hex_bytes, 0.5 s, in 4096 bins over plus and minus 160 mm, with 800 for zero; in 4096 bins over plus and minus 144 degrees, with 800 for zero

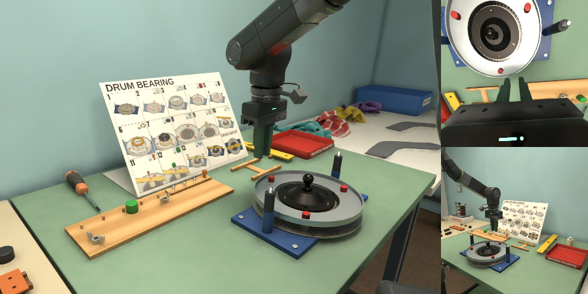R 104 258 684, 1 100 0, -70 0 -71, 18. Base. Camera 1239, 1 34 94, 100 -2 0

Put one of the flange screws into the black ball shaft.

225A6B9D57FF7FB763D5C800800800
